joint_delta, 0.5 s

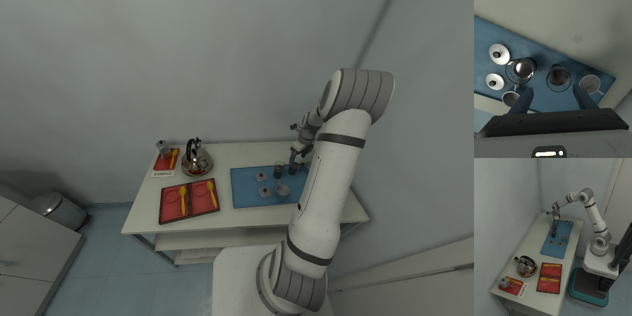R joints 22 31 103 1 46 -52, 552 -200 977, 0 1 -100, 49 -87 -1, 80. Torso joints 539. Base. Camera 4 145 1571, 69 -4 -72, -6 -100 0

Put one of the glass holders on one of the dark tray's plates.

R580607361497534393500 B500500500
